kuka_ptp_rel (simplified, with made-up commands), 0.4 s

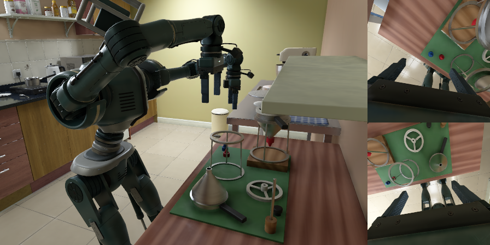R joints 122 12 -94 84 -59 96 -107, 416 2 360, 0 0 -100, 0 -100 0, 110. L joints 92 78 -78 108 97 -103 54, 393 392 236, -1 -3 -100, 40 -92 2, 110. Torso joints 410. Base. Camera 669 -773 533, -40 86 -31, 91 41 -3

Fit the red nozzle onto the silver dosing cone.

R: PTP_REL {A1 -0.03, A2 0.03, A3 -0.04, A4 0.08, A5 -0.02, A6 -0.07, A7 0.02}
L: PTP_REL {A1 2.18, A2 -0.98, A3 -2.51, A4 0.09, A5 -0.57, A6 0.19, A7 0.45}
